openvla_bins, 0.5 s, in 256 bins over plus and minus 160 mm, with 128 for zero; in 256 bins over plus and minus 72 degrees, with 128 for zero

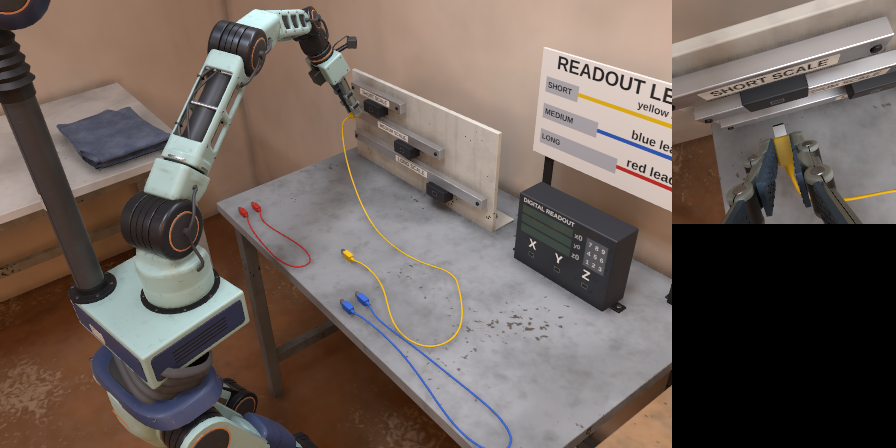R 44 -312 1682, 43 58 69, 55 43 -71, 16. Base. Camera 919, -8 -82 -56

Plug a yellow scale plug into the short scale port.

140 124 132 128 128 128 0 128 128 128
